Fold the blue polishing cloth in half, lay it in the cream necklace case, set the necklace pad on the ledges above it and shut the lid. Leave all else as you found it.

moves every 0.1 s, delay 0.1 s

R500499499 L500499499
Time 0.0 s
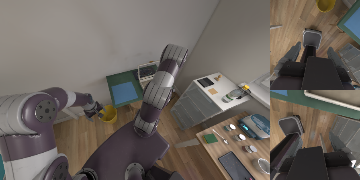C555 R557670364500600500573500568094e538555328 L433663308500600501573500568094e439550266

B501497498
B502489493
B505478486
B507466478
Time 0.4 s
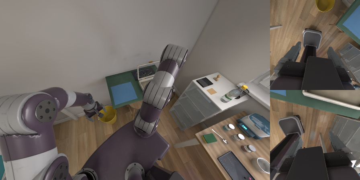C555 R558669365500600500573500568094e538556329 L434663308500600501573499568094e440550267

B509456472
L502500502 B510447467
B511441463
B511438460
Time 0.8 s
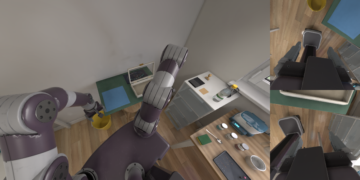C555 R558670364500600500573500568094e536556327 L433663308500600501573500568094e438550264

B512437459
B512436459
B511439461
B510445465
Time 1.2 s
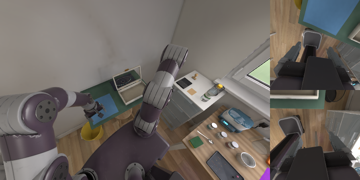C555 R557670364500600500573500568094e535555326 L433663307500600500573500568094e437550263

B510451469
B508461475
B506472482
B503483489
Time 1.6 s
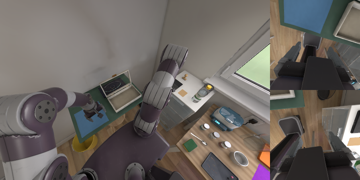C555 R556670363500600500573500568094e535555326 L432663307499600500573500568094e437550263

hold
hold
hold
hold
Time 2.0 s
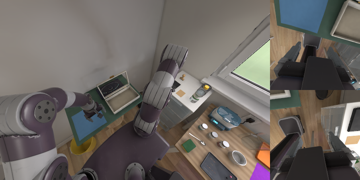C555 R557669364500600500573500568094e538555328 L433663307500600501573500568094e439550266

hold
hold
hold
hold
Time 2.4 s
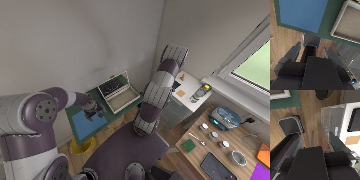C555 R557670364500600500573500568094e538555328 L433663307500600500573500568094e439550266

R486500495500504500497 L494502498500504500497
R472503493500509500493 L488505498500509500493
R459505491500514500500 L482507497500514500500
R451506489500516500495 L479508497500516500495
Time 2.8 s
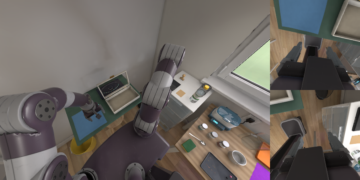C555 R552670363500600500577500564087e535555328 L431664307500600500577500564087e437550267

R446506487500517500500 L477509497500517500500
R446506487500518500496 L477509497500518500496
R445506487501518501500 L477509497501518500500
R446507488501518501495 L478509497501518500495
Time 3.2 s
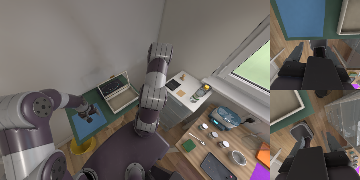C555 R528674358501600500592499540078e524553328 L421669306500600500592500540078e432553269

R445507487500518501500 L478509496500518500500
R445506487500518501496 L477509496500518501496
R445506487500518502500 L477509496500518501500
R446507487500518502495 L477509496500518500495
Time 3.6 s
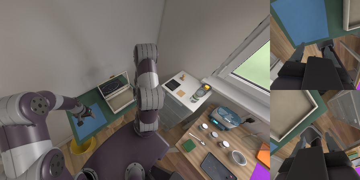C555 R506677352502600500599498515069e510554328 L411673305500600500599500515069e426556270

R446507487500518501500 L478509496500518500500
R445507487500518501496 L477509497501518500496
R445506487500518502500 L478509497501517501500
R445507487500518502495 L478509497500517501495
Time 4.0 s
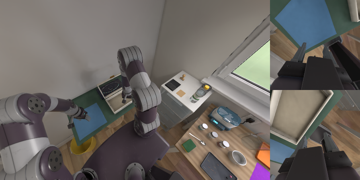C555 R484680348502600500599498489060e495557327 L402677304501600500599499489060e420560271

R445507488500518501500 L478509496500518500500
R445507488500518501496 L477509497500518500496
R445507488500518502500 L477509497500518501500
R445507487500518502495 L478509497500518501495
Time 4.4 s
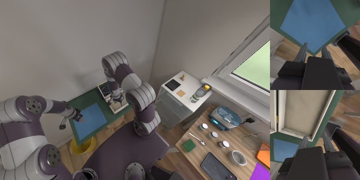C555 R461684343502600500593498464051e480561323 L393681303501600500593499464051e414564272

R445507487500518501500 L478509497501518500500
R445507488500518501495 L478509497501517500495
R445507488500518501500 L478509497500517501500
R446508488500518501497 L479510497500518501497
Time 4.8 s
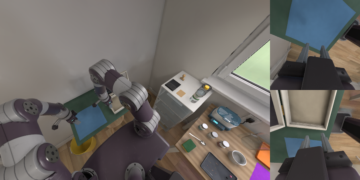C555 R438687337502600500580499441041e467567319 L383685302501600500581499441041e407569272

R449513489500517502500 L480515498500517500500
R453521490500515502500 L481522498500515500500
R464530492500511501500 L486531498500511501500
R477536495500507501500 L491537499501507501500
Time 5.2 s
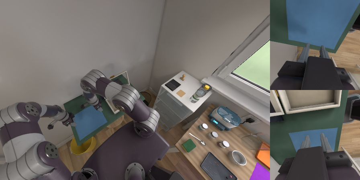C555 R418694333501600500565499424038e455578315 L375693301501600499565499424038e401577272

R488535498500504502500 L497535499501504501500
R496527499501502502497 L500527500501501501497
R500515500501501501497 L502514500500500501497
hold
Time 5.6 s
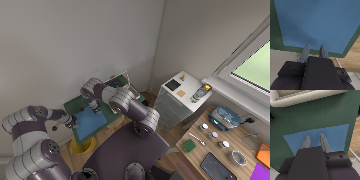C555 R414707331501600500561499420035e449591314 L373707301501600500561499420035e397588274

L501499500
hold
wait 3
R501499499
R502498499 L502498499
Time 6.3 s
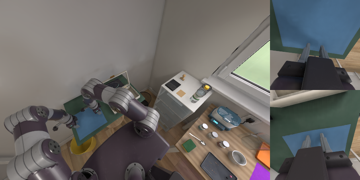C555 R414707332501600500560500420035e449592315 L373707301500600499561499420035e397590275

hold
hold
hold
R500502500 L500503499
R498508499500499501500 L499510498501500500500
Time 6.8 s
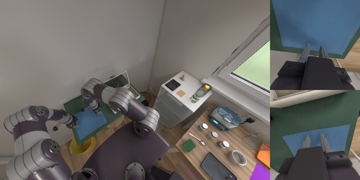C555 R414707332501600500560500420035e449592315 L374707301500600499561499421035e397589275

R497510499 L499512497
R499507499 L501508498
R501503499 L501503499
R501501499 L501501500
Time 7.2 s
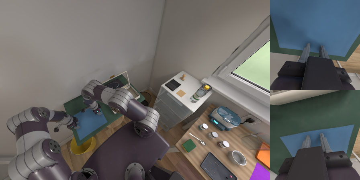C555 R413711332500600500561500421035e448595315 L373711300500600500561500420035e396593275

R501502500 L501502499
R501502500
R501503500499500500495 L501502500500500500495
hold
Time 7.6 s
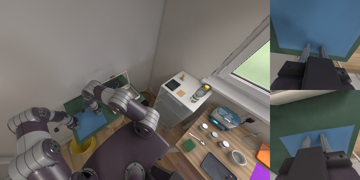C555 R413711332500600500561500421035e448596315 L373711300500600500561501421035e396593275

R501502500500500500495 L501502499500500500496
R501502499500500500497
hold
hold
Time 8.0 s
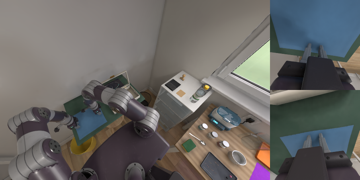C555 R412711332500600500561500421028e448596315 L373711300499600501561501421028e396593275

R502502499500500500495 L501501499500500499495
hold
R502502499500500500495 L501502500500500500496
hold
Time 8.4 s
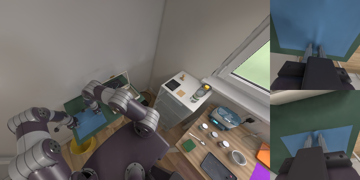C555 R413711332500600500561500421023e448596315 L373711300500600501561500421023e396593275

hold
hold
R501502499499500500495 L501501499500500499495
hold
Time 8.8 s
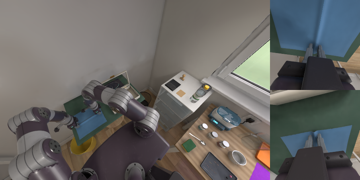C555 R413711332500600500561500421019e448596315 L373711301499600500561501421020e396593275

R501502499500500500495 L501502499500500500495
hold
R502502499500500500497 L502502499500500500497
hold
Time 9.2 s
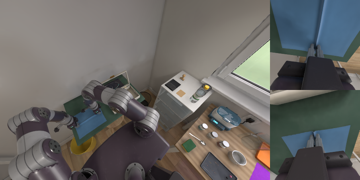C555 R412711332500600500561500421009e447596315 L372711301499600501561501421010e396593275

R502502499499500500497 L502502499499500499497
hold
hold
R502502499500500500500
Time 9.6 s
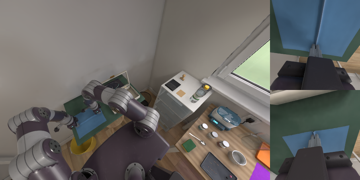C555 R413711332500600500561500421002e448596315 L373711301500600500561500421002e396593275

hold
R501502499500500500504 L502502499500500500504
hold
hold
